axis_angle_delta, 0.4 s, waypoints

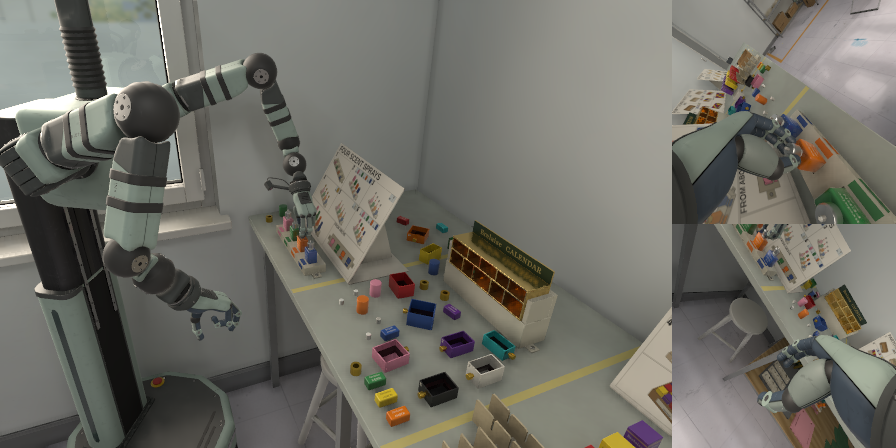R 384 -239 100, 0 -1 -100, 74 68 -1, 48, tips 13 9 105, 20 69 105, 6 70 105, -8 33 55. L 465 232 82, 0 0 -100, -54 84 0, 10, tips 12 -28 104, 21 -52 105, 4 -50 104, -8 -36 47. Base. Camera 710 -904 708, -11 88 -46, 99 14 2

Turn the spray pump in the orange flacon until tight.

right position: 0.0 0.0 0.0; gripper: 4.8; thumb: 0.0 0.0 0.0; index: 0.0 -0.1 0.0; middle: 0.0 0.0 0.0; ring: 0.0 0.0 0.0
left position: 0.0 -0.2 -0.1; rotation: -0.01 0.00 -1.00 45.3; gripper: 0.0; thumb: 0.2 -1.4 -0.5; index: -0.2 0.8 -0.3; middle: 0.0 0.5 -0.2; ring: 0.0 0.0 0.0
base: 0.0 0.0 0.0
